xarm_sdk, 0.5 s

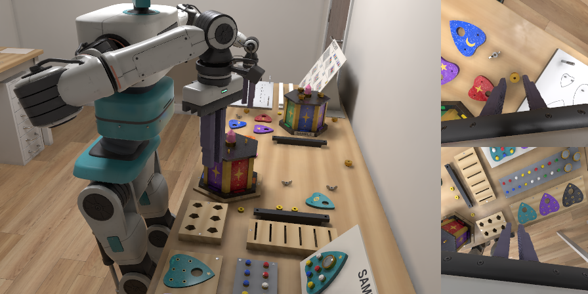R 349 -389 287, 0 0 -100, -48 -88 0, 16. L 334 573 49, 0 -1 -100, -63 78 0, 39. Base. Camera 471 -1092 683, -13 88 -46, 99 17 4
right.set_servo_cartesian([349.1, -389.3, 287.2, 180.0, -0.2, -28.6])
right.set_gripper_position(105)
left.set_servo_cartesian([333.7, 572.9, 48.7, -179.8, -0.3, -141.2])
left.set_gripper_position(260)
base.move(0.0, 0.0, 0.0)

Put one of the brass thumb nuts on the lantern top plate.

left.set_servo_cartesian([333.9, 572.7, 38.8, -179.7, -0.4, -146.3])
base.move(0.0, -0.1, 0.0)
